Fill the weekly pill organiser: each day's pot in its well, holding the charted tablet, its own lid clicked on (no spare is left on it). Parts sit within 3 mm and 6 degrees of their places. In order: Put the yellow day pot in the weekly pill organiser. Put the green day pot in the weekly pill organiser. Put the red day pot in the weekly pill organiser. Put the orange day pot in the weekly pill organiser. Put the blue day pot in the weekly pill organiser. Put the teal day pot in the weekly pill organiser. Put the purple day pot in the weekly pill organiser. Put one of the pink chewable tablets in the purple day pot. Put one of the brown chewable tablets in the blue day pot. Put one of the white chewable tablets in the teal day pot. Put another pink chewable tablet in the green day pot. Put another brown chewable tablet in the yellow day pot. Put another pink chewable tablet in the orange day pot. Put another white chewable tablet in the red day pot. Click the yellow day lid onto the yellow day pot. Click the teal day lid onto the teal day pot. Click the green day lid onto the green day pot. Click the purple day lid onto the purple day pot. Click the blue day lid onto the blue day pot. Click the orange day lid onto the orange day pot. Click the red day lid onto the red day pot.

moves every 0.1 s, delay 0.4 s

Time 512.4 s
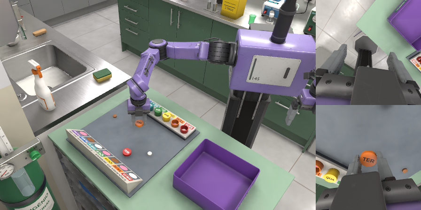C542 R486719463499600499400499491037e504671544 L627662408500600500402500518094e686598467

R562501514
R550503511
R537504508
R523504505
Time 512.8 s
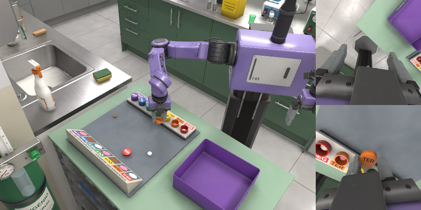C542 R508719468499600499400499491037e507674551 L627662408500600500402500518094e686598467

hold
hold
hold
hold
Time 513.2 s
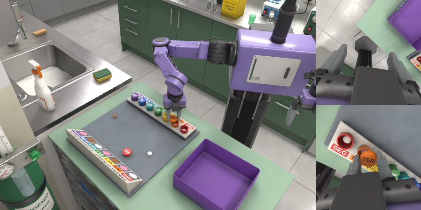C542 R523719471499600500400499491037e508673553 L627662408500600500402500518094e686598467

R500505500
R500509501
R500512501
R500512501
R500512500e501504500
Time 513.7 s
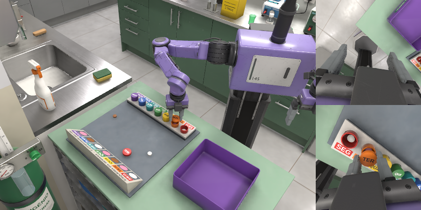C542 R525720472500600500400500491037e508673553 L627662408500600500402500518094e686598467

R500511500e501504500
R500511500e501504500
R500510500e501503500
R500512500e501503500
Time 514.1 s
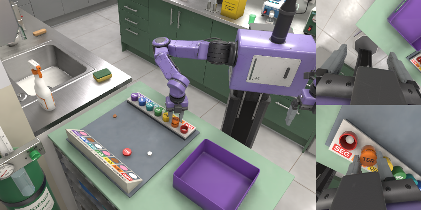C542 R525723472500600500400500491037e509674554 L627662408500600500402500518094e686598467

R500513500
hold
R500512500
hold
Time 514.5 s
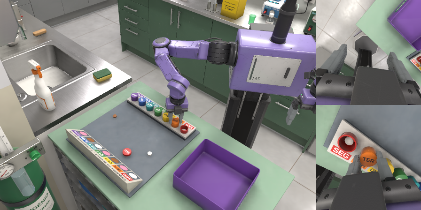C542 R525725472499600499400499491037e509675554 L628662408500600500402500518094e686598467

hold
R500507500
R500502500501500499517
R500501500
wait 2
R501496501
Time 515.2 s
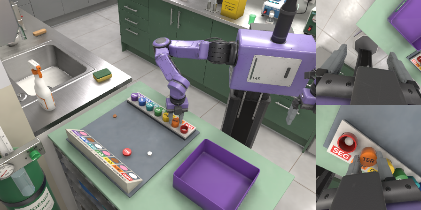C542 R525725472499600499400499491037e509675554 L628662409500600500402500518094e686598467

R501489501
R498482498
R484480488
R469482477500500500495
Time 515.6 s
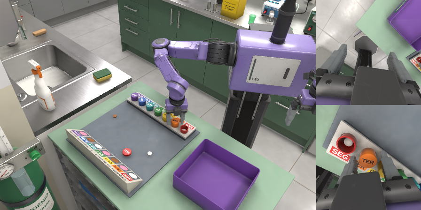C542 R525726472500600500400500491054e509675554 L627662408500600500402500518094e686598467

R454489467
R446494460
R441498457
R438499456
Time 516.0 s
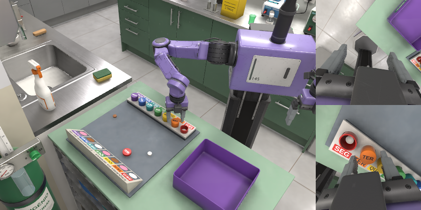C542 R524722471500600500400500491054e508674553 L627662408500600500402500518094e686598467

R438500456
R438500456
R438501455
R438503455
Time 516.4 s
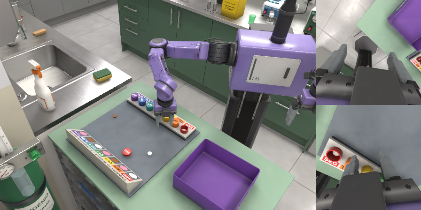C542 R509719460501600501400501491049e504670544 L627662408500600500402500518094e686598467

R442509458
R448515463
R461520472
R475522482
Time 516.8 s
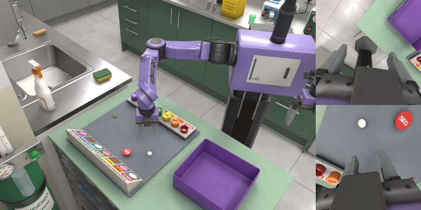C542 R491719447501600501400501491049e501662530 L627662408500600500402500518094e686598467

R487518491
hold
hold
hold
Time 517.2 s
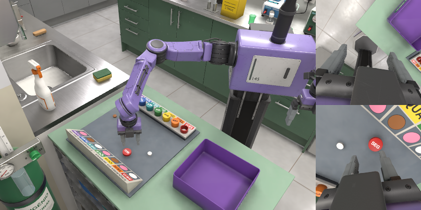C542 R474722435501600501400501491049e502656513 L627662408500600500402500518094e686598467

hold
R500509500
R499517501
R499522501
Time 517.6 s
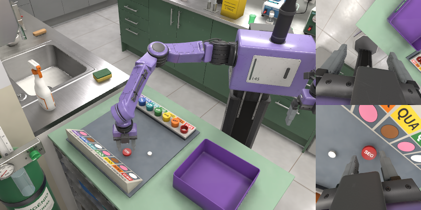C542 R471727433500600500400500491049e503656509 L627662408500600500402500518094e686598467

R499521501
R500514500
hold
hold
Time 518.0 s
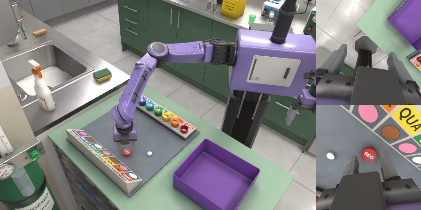C542 R471730433500600500400500491049e503656508 L627662408500600500402500518094e686598467

R500500500500499500480
hold
hold
R500500500500500500500
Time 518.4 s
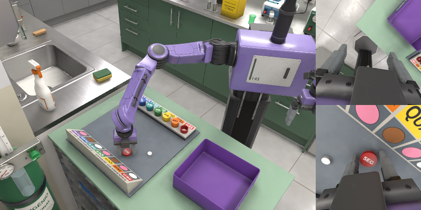C542 R471734433500600500400500491049e503657507 L627662408500600500402500518094e686598467

R500498500
R501489500
R502476501
R509462504
R518454509
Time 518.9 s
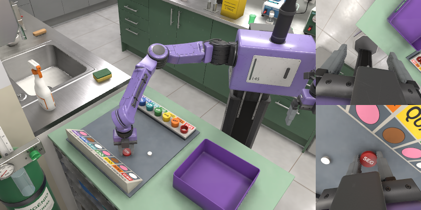C542 R470734433500600500401500490038e503657507 L627662408500600500402500518094e686598467

R534462516
R549475523
R559488528
R564495530
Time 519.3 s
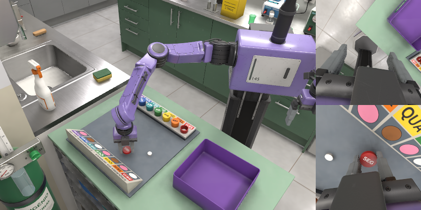C542 R471729433500600500400500490038e503656509 L627662408500600500402500518094e686598467

R566498530
R567500530
R567500531
R567500531
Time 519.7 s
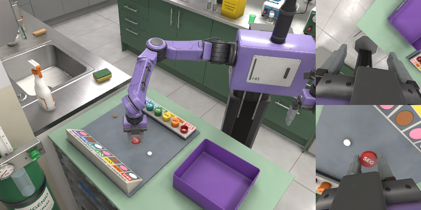C542 R483719439499600500400499490038e501657521 L627662408500600500402500518094e686598467

R566500531
R565500530
R561501528
R555501525
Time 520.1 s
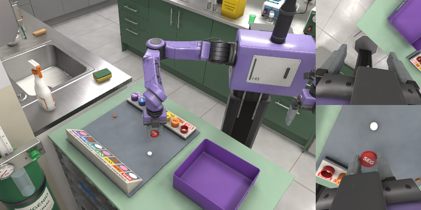C542 R503719448499600500401499490038e501664532 L627662408500600500402500518094e686598467

R543503520
R532504515
R519504510
hold
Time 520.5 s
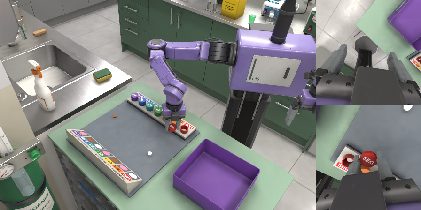C542 R523719457499600499400499490038e503668538 L627662408500600500402500518094e686598467

hold
hold
hold
R501505500
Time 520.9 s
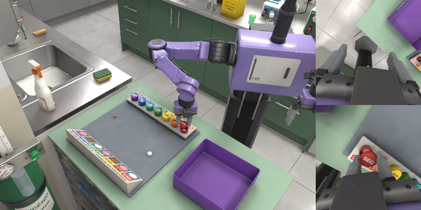C542 R534719462500600500400500490038e503669540 L627662408500600500402500518094e686598467

R501509500
R501512500e500497498
R500512500e500496499
R500512500
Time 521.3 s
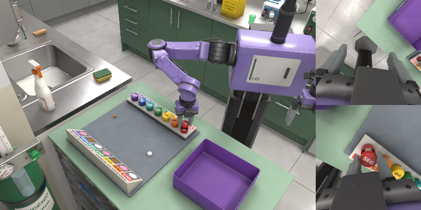C542 R535720463500600500400500490038e503669540 L627662408500600500402500518094e686598467

R500511500
R500511500
R500510500
R500511500
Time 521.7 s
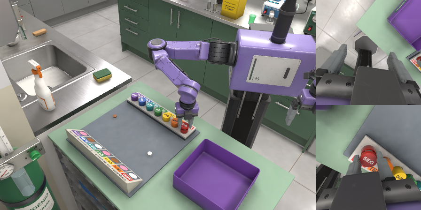C542 R535723462500600500400500490038e503669540 L627662408500600500402500518094e686598467

R500512500
R500512500
hold
hold
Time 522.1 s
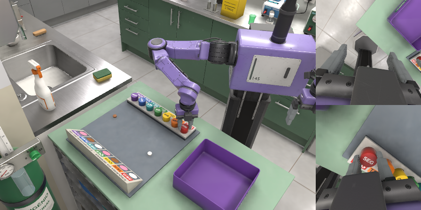C542 R535725462500600500401499490038e503668540 L627662409500600500402500518094e686598467

hold
R500507500
R500502500501500499517
R499501500
R499499500
hold
R502496501
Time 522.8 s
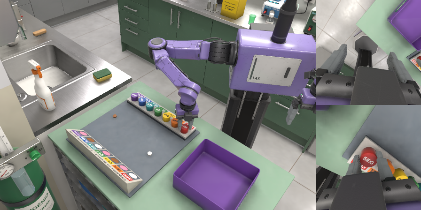C542 R535725462499600499401499490038e503668540 L628662409500600500402500518094e686598467

R501488500
R500477499
R498460498
R496446496500500500540
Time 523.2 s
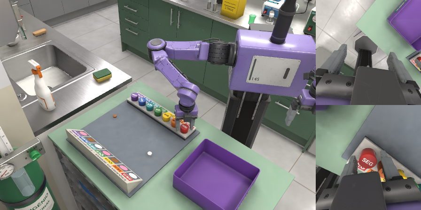C542 R535726462500600501401500490055e503668540 L627662408500600500402500518094e686598467

R490439489
R484439481
R480448477
R481460477
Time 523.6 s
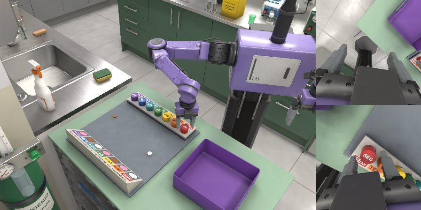C542 R535720462500600500401500490055e503668540 L627662408500600500402500518094e686598467

R486475484
R493486491
hold
hold
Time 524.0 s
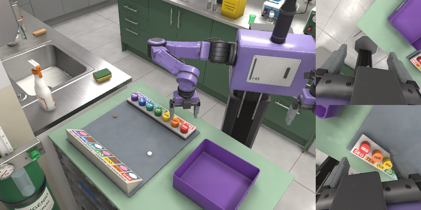C542 R531702458500600500400500490094e502664535 L627662408500600500402500518094e686598467

hold
hold
hold
hold
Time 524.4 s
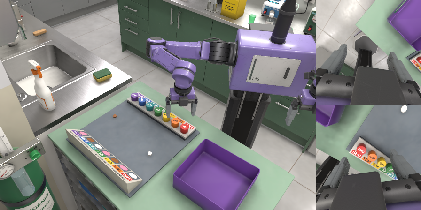C542 R528696454500600500401500490094e501661531 L627662408500600500402500518094e686598467

hold
hold
hold
hold
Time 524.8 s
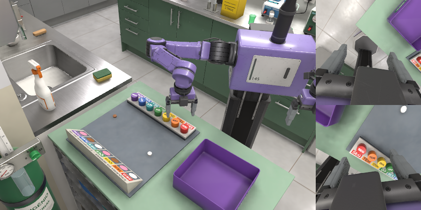C542 R528696454500600500401500490094e501661531 L627662408500600500402500518094e686598467

hold
hold
hold
hold
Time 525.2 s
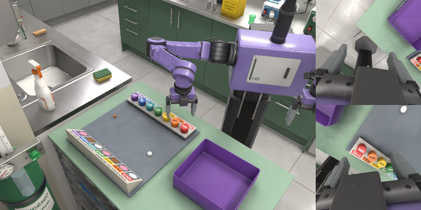C542 R528696454500600500401500490094e501661531 L627662408500600500402500518094e686598467

hold
hold
hold
hold
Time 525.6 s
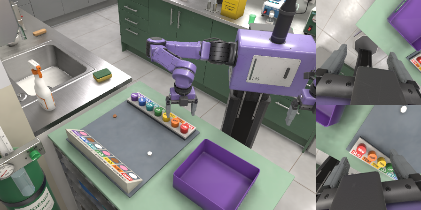C542 R528696454500600500401500490094e501661531 L627662408500600500402500518094e686598467

done
